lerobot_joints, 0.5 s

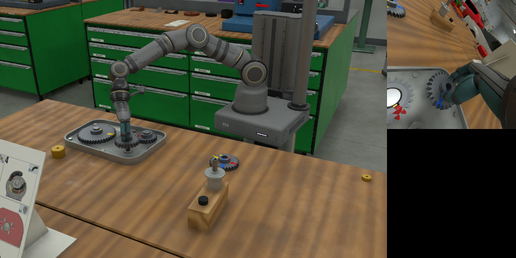R joints 52 53 34 64 10 58 -80, 565 -200 70, 0 0 -100, 74 68 0, 28, tips 12 19 104, 17 61 105, 3 59 105. Torso joints 537. Base. Camera 1419 663 669, -74 -51 -43, -57 82 -1
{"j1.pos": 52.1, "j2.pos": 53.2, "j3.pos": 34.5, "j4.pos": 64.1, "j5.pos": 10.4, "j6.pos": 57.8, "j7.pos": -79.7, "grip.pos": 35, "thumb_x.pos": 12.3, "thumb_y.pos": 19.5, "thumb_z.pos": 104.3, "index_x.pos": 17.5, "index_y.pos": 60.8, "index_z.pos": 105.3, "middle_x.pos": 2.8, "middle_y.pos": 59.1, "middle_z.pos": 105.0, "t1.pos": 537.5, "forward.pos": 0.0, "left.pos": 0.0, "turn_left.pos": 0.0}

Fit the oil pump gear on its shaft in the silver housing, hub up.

{"j1.pos": 52.0, "j2.pos": 55.4, "j3.pos": 34.2, "j4.pos": 65.1, "j5.pos": 10.3, "j6.pos": 55.2, "j7.pos": -81.2, "grip.pos": 17, "thumb_x.pos": 15.5, "thumb_y.pos": 47.6, "thumb_z.pos": 94.2, "index_x.pos": 16.7, "index_y.pos": 41.9, "index_z.pos": 99.3, "middle_x.pos": 4.2, "middle_y.pos": 50.5, "middle_z.pos": 102.0, "t1.pos": 537.7, "forward.pos": -0.1, "left.pos": 0.0, "turn_left.pos": 0.0}
